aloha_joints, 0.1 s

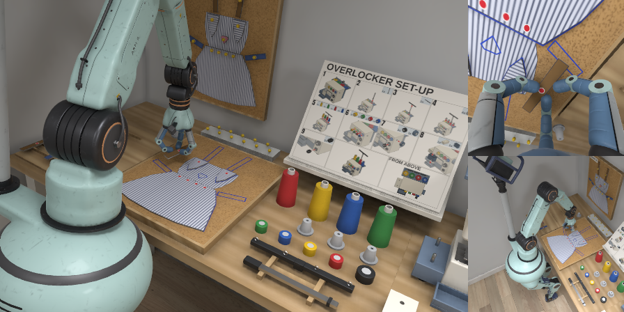R joints -12 24 120 -2 28 -70, 385 89 37, -1 1 -100, 10 99 1, 21, tips 0 -20 133, 19 10 132, -12 7 132. Torso joints 262. Base. Camera -525 -574 668, 78 40 -49, 50 -86 9
[-0.208, 0.426, 2.095, -0.043, 0.484, -1.227, 0.15, 0.000, -0.020, 0.133, 0.019, 0.010, 0.132, -0.012, 0.007, 0.132, 0.262, 0.000, 0.000, 0.000]

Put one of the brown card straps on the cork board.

[-0.104, 0.460, 2.014, -0.033, 0.525, -1.330, 0.03, 0.000, -0.016, 0.131, 0.016, 0.009, 0.130, -0.009, 0.005, 0.130, 0.262, 0.000, 0.000, 0.000]
